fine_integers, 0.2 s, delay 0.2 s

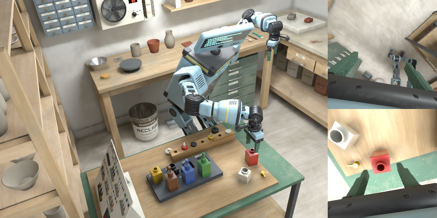R 564 -409 133, -1 0 -100, -82 58 1, 66. L 368 364 277, 0 0 -100, 0 -100 0, 110. Base. Camera 966 -1540 1238, -54 62 -58, 80 60 -10
56412,-40902,13340,14412,-27831,-30,6593,36794,36394,27736,-31411,-1,10,11000,0,0,0

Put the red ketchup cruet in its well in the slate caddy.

56595,-40864,12971,13995,-28083,45,6593,36774,36371,27771,-31416,0,0,11000,-5,-1,-2
